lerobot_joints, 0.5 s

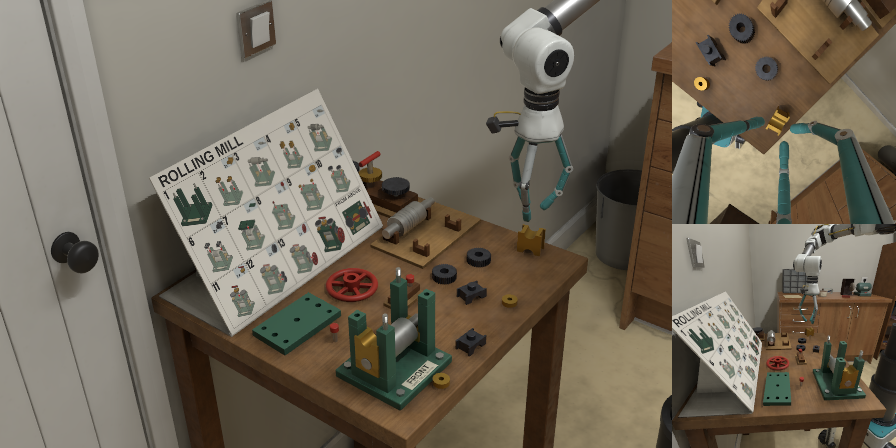R joints 88 81 -121 118 -107 62 -39, 316 -356 93, 0 0 -100, -17 -99 0, 38, tips 0 -40 200, 15 9 199, -15 9 200. Torso joints 533. Base. Camera 198 1083 972, 28 -79 -54, -95 -30 -6
{"j1.pos": 88.2, "j2.pos": 81.3, "j3.pos": -120.9, "j4.pos": 117.6, "j5.pos": -106.9, "j6.pos": 61.8, "j7.pos": -39.4, "grip.pos": 22, "thumb_x.pos": 0.0, "thumb_y.pos": -40.4, "thumb_z.pos": 199.7, "index_x.pos": 15.3, "index_y.pos": 8.8, "index_z.pos": 199.2, "middle_x.pos": -15.2, "middle_y.pos": 9.1, "middle_z.pos": 199.8, "t1.pos": 533.3, "forward.pos": 0.0, "left.pos": 0.0, "turn_left.pos": 0.0}

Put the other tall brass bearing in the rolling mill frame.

{"j1.pos": 88.1, "j2.pos": 82.0, "j3.pos": -120.9, "j4.pos": 117.5, "j5.pos": -107.0, "j6.pos": 61.9, "j7.pos": -40.1, "grip.pos": 20, "thumb_x.pos": 0.0, "thumb_y.pos": -40.2, "thumb_z.pos": 199.7, "index_x.pos": 13.3, "index_y.pos": 7.8, "index_z.pos": 200.2, "middle_x.pos": -13.2, "middle_y.pos": 8.1, "middle_z.pos": 199.8, "t1.pos": 533.3, "forward.pos": -0.1, "left.pos": 0.1, "turn_left.pos": 0.0}
